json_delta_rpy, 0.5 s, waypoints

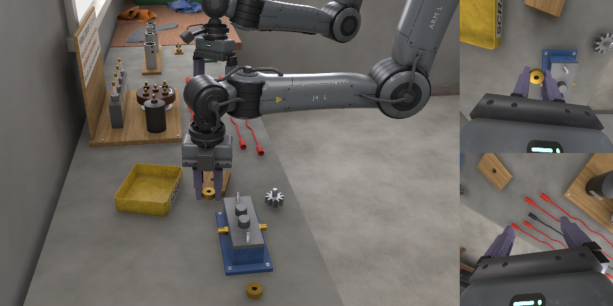R 459 -46 1030, 2 15 -99, 80 -60 -7, 94. L 449 304 937, 0 0 -100, -100 2 0, 27. Base. Camera 385 1055 1465, 3 -87 -50, -100 -3 0

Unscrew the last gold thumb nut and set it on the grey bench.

{"right": {"position": {"x": 0.2, "y": 0.1, "z": -0.2}}, "left": {"position": {"x": 26.0, "y": 5.4, "z": -36.3}, "rotation": {"roll": -0.1, "pitch": -0.5, "yaw": -46.8}, "grip": 0.19}, "base": {"forward": -0.1, "left": 0.1, "turn_left": 0.0}}
